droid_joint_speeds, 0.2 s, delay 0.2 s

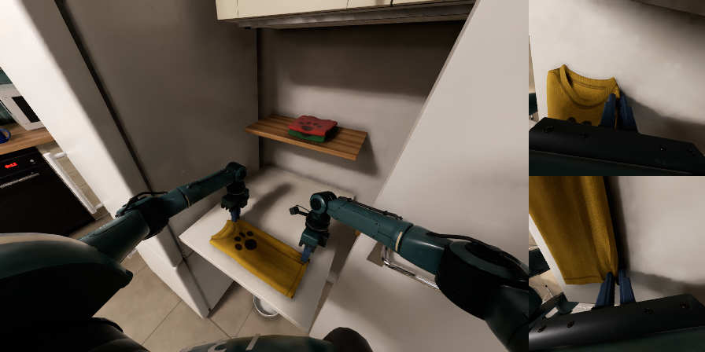R joints 71 1 -97 54 94 -80 -27, 460 27 881, -28 6 -96, 94 -17 -29, 10. L joints 52 35 -54 62 60 -94 98, 517 323 881, -16 2 -99, 97 -17 -17, 7. Torso joints 501. Base. Head 22 36. Camera 110 33 1444, 75 30 -59, 38 -93 0

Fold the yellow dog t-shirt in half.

[0.00, 0.00, 0.00, -0.01, 0.00, 0.00, -0.01, 0.82, 0.00, 0.00, 0.00, 0.00, 0.00, -0.01, 0.00, 0.82, 0.000, 0.000, 0.000, 0.00, 0.00, 0.00]
